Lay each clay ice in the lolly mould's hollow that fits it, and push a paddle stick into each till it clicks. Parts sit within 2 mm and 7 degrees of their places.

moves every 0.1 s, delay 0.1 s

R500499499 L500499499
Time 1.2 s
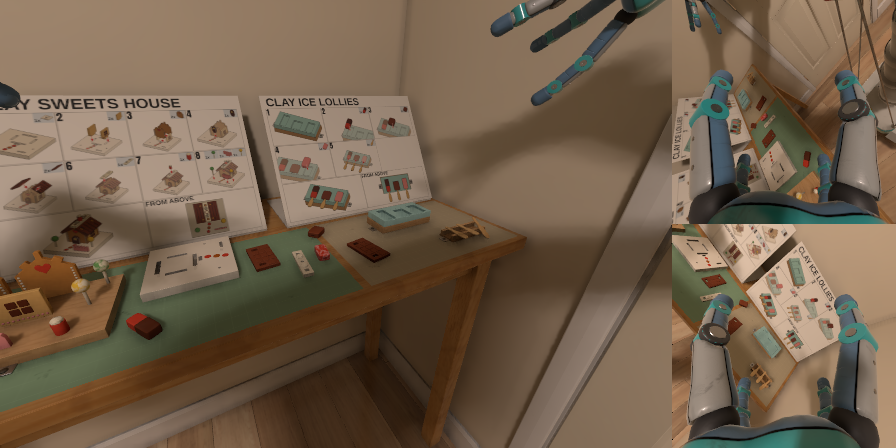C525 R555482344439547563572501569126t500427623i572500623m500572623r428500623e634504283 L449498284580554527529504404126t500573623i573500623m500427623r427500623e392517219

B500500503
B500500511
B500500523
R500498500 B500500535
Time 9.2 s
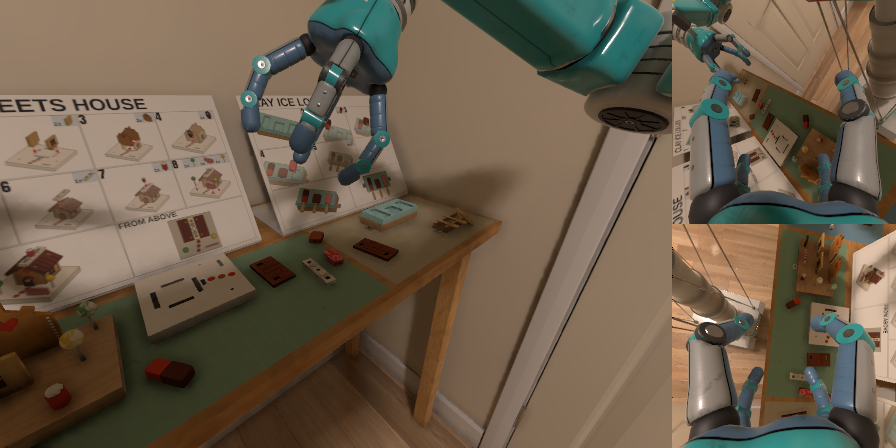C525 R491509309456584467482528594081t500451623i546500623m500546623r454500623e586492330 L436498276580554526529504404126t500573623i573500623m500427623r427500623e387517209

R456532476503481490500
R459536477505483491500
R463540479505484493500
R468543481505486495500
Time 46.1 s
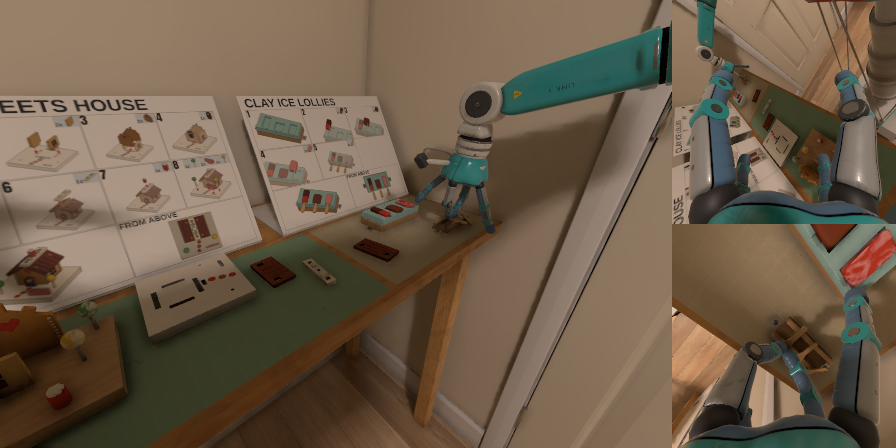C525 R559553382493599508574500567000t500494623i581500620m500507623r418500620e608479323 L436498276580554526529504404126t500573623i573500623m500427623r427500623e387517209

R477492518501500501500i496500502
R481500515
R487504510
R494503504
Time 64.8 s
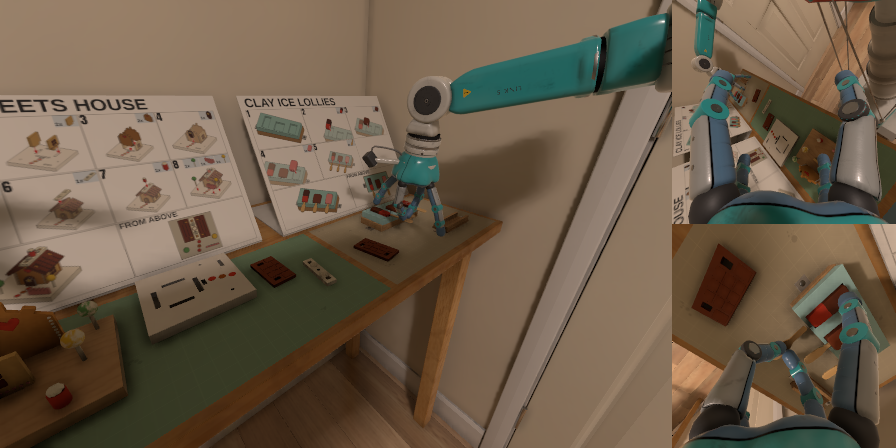C525 R535552376492599509574500568000t500494622i576500622m500507622r421500620e597483328 L436498276580554526529504404126t500573623i573500623m500427623r427500623e387517209

hold
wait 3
R500499501499501500500
R499500502499502500500
R499501502
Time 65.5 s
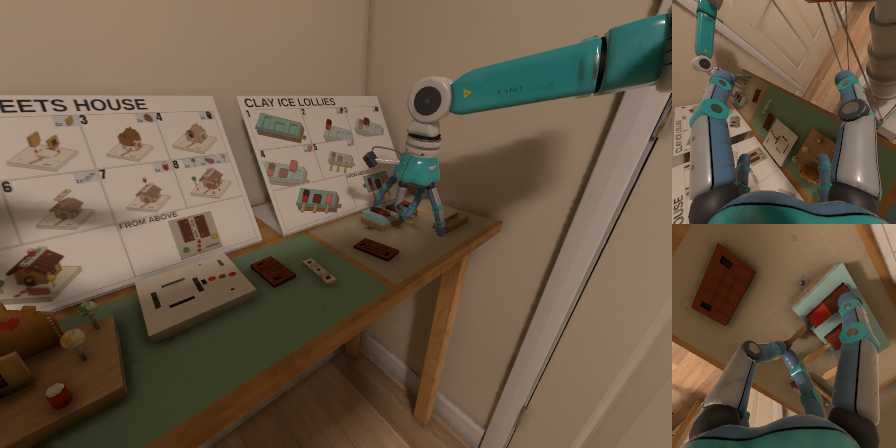C525 R535552376492599509574500567000t500494622i576500622m500507622r421500620e596483328 L436498276580554526529504404126t500573623i573500623m500427623r427500623e387517209

R500501502
R501501502
R501501501
R501501500
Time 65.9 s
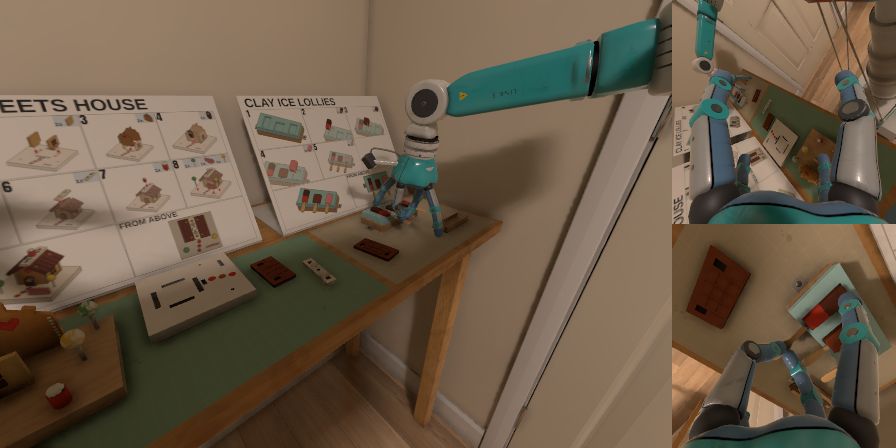C525 R534553377492599508575500566000t500494622i576500622m500507622r421500620e595484329 L436498276580554526529504404126t500573623i573500623m500427623r427500623e387517209

hold
hold
hold
R498498500t500512492i502500499m500482487
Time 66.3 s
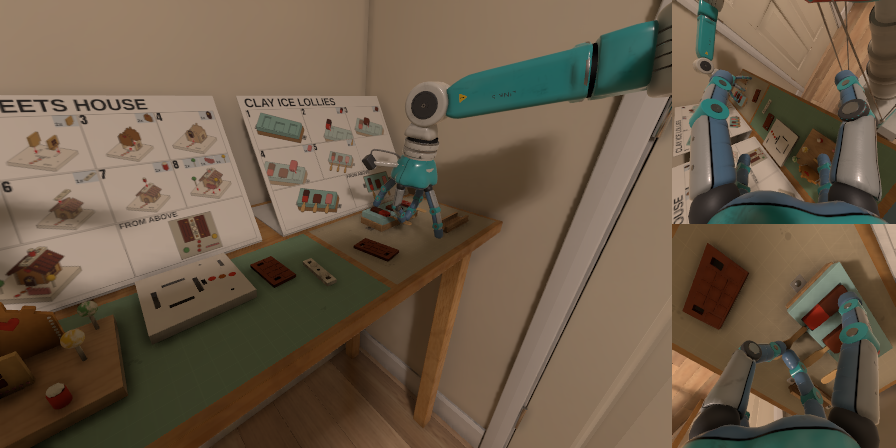C525 R535553377492599509575500566000t500494622i576500622m500507622r421500620e595484329 L436498276580554526529504404126t500573623i573500623m500427623r427500623e387517209

R496498502t500519485m500473477
R495498504t500520485i501500499m500471476
R495499505i499500500r501500500
R494498507m500471475
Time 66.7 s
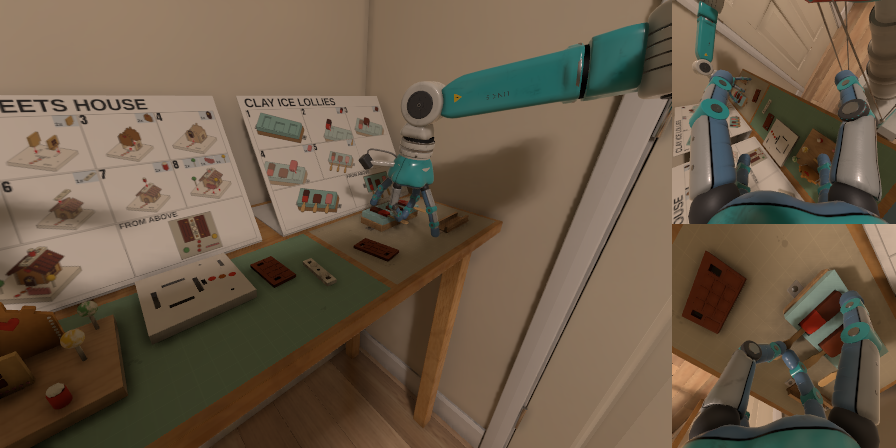C525 R533553379492599508575500566000t500494622i577500621m500507622r421500620e594485329 L436498276580554526529504404126t500573623i573500623m500427623r427500623e387517209

R492498508r502500501
R494498506r503500501
R496498504
R500498499
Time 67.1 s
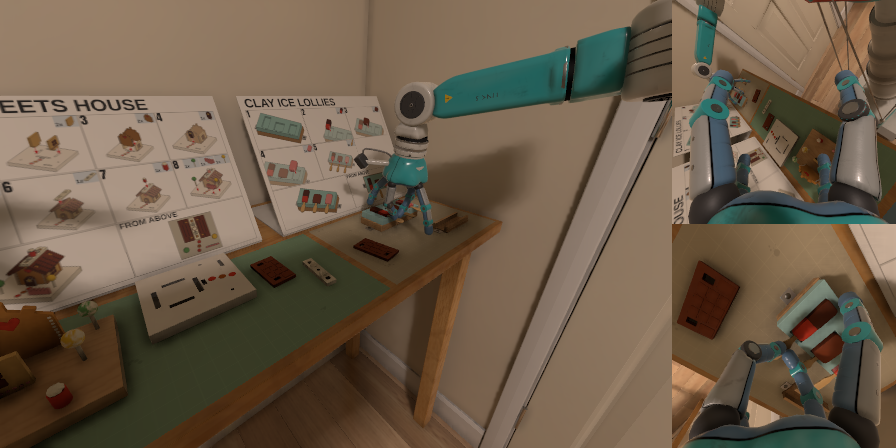C525 R531553381493599508575500566000t500494622i576500622m500507622r423500621e590485331 L436498276580554526529504404126t500573623i573500623m500427623r427500623e387517209

R502498497
hold
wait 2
Rt500518486i502500499m500474478r498500499
Rt500509494i509500495m500485490r491500495
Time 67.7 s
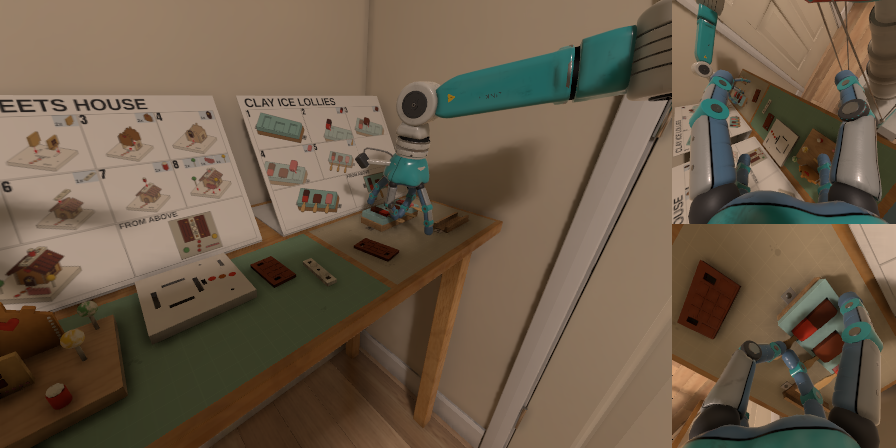C525 R532553380492599509575500566000t500494622i576500622m500507622r425500622e592485330 L436498276580554526529503404126t500573623i573500623m500427623r427500623e387517209

Rt500497500i514500492m500501499r483500490
Rt500493501i516500490m500507501
Rt500492502i514500490m500508502r489500493
R501498499r492500494
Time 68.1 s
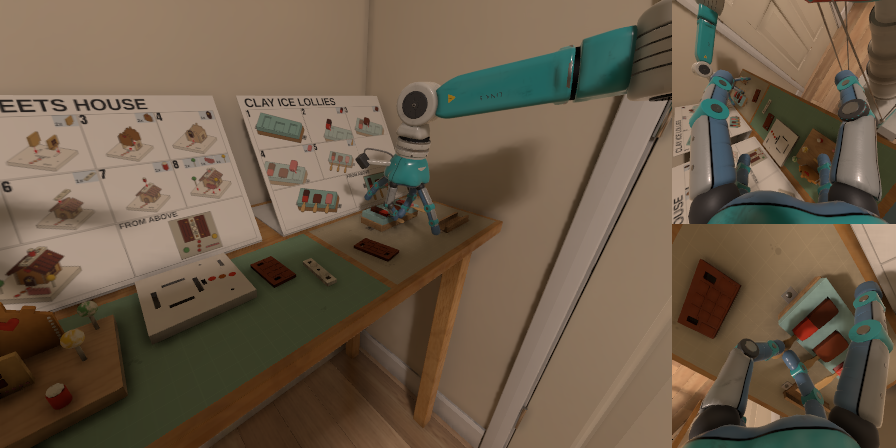C525 R532553380492599509575500566006t500490622i590500614m500509622r410500613e592485330 L436498276580554526529504404126t500573623i573500623m500427623r427500623e387517209

Rt500498501m500503501
hold
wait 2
R500494499t500492500m500508500
R500488499t500484500m500517500
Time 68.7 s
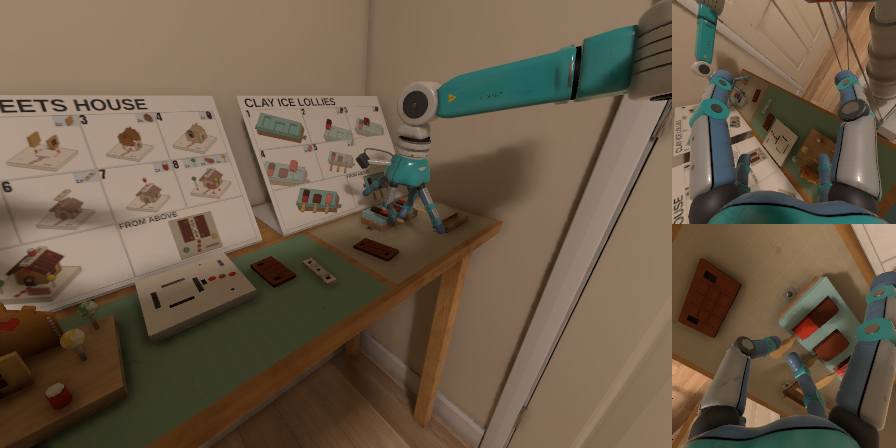C525 R532553380492599509575500566014t500486623i596500608m500514623r404500608e592485330 L436498276580554526529504404126t500573623i573500623m500427623r427500623e387517209

R502479499502500501500t500483500m500517500
R505471498504500503500
R513464495508500506500
R519461492512500510500
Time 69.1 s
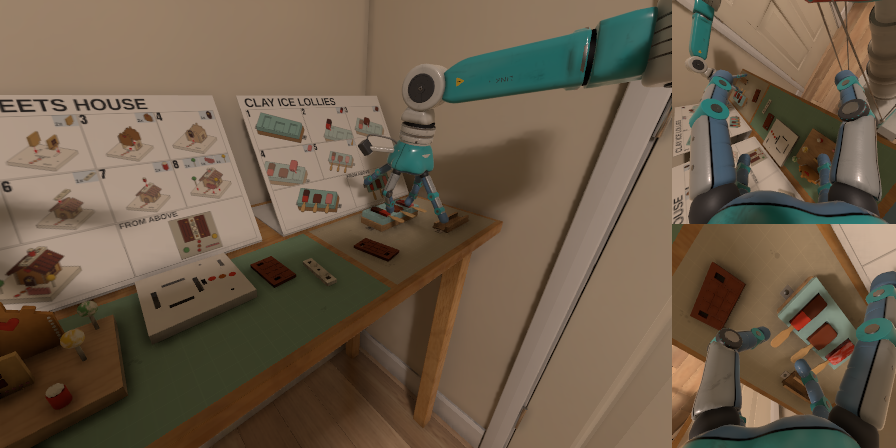C525 R533546380490599511575500566046t500470624i596500608m500529623r404500608e595481329 L436498276580554526529503404126t500573623i573500623m500427623r427500623e387517209

R522465491514500512500
R521472492514500512500
R517481494511500509500
R512487495508500506500
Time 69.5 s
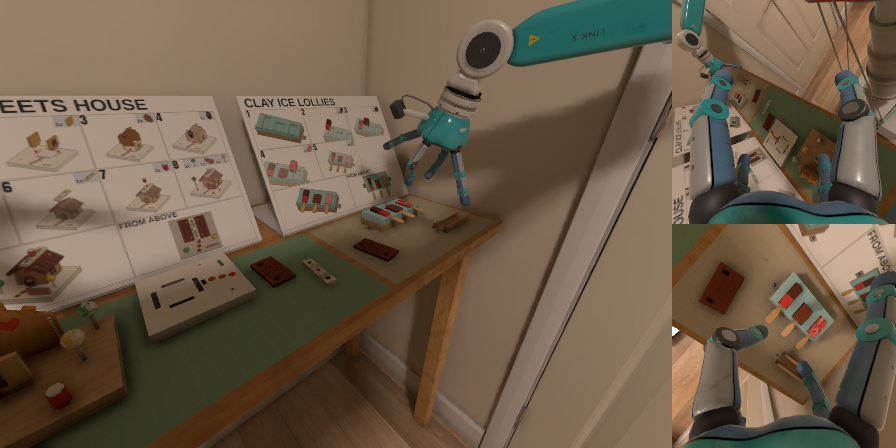C525 R541531377475592530575499566050t500468624i596500608m500531623r404500608e613470319 L436498276580554526529504404126t500573623i573500623m500427623r427500623e387517209

R506493497504500504500
hold
hold
hold
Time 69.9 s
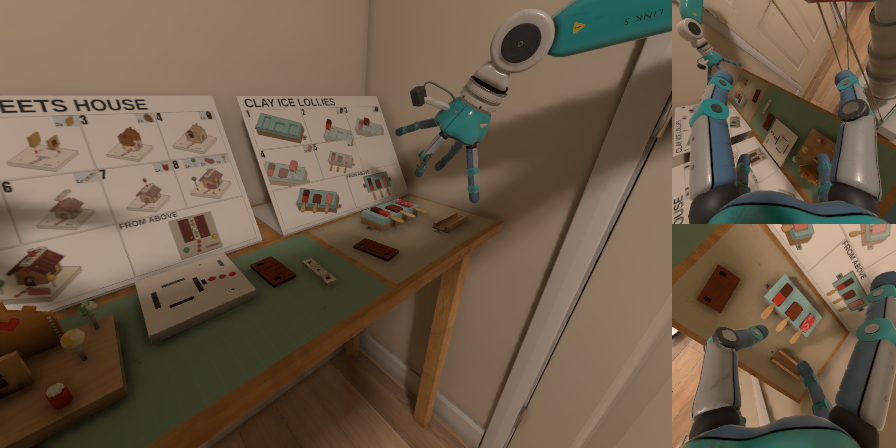C525 R544528376469588537575499566050t500468624i596500608m500531623r404500608e619465314 L436498276580554526529504404126t500573623i573500623m500427623r427500623e387517209

hold
hold
hold
hold
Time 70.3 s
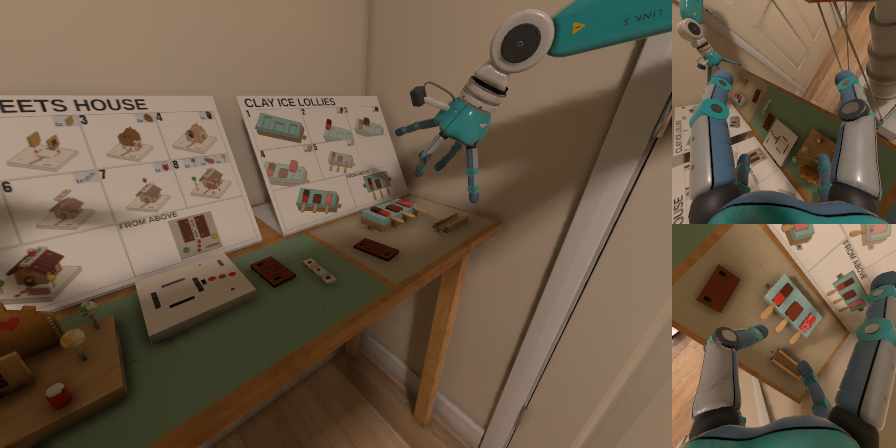C525 R544528376469588536575500566050t500468624i596500608m500531623r404500608e619466314 L436498276580554526529504404126t500573623i573500623m500427623r427500623e387517209

hold
hold
hold
hold
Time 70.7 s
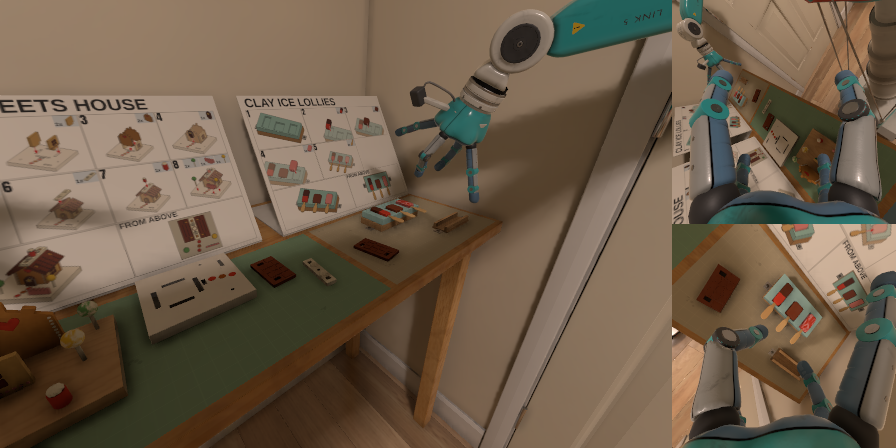C525 R544528376469588536575500566050t500468624i596500608m500531623r404500608e619466314 L436498276580554526529504404126t500573623i573500623m500427623r427500623e387517209

done
